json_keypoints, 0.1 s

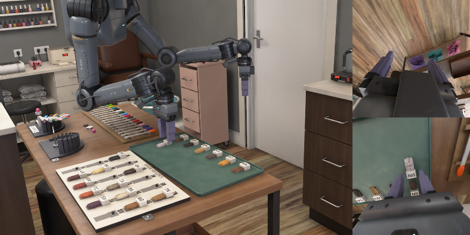R 327 -363 36, 0 0 -100, -65 76 0, 41. L 614 183 56, 0 0 -100, 0 -100 0, 94. Base. Camera 573 -1651 511, -15 94 -30, 99 14 -7
{"right": {"points": [327.4, -363.3, 156.0, 347.4, -385.9, 36.0, 307.5, -339.8, 36.1]}, "left": {"points": [613.6, 183.1, 175.6, 613.6, 126.1, 55.6, 613.6, 240.1, 55.6]}, "base": [0.0, 0.0, 0.000]}

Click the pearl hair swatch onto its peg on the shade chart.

{"right": {"points": [326.5, -363.8, 144.0, 346.7, -386.4, 24.0, 306.6, -340.4, 24.1]}, "left": {"points": [613.5, 183.1, 175.6, 613.5, 126.1, 55.6, 613.5, 240.1, 55.6]}, "base": [0.0, -0.1, 0.000]}
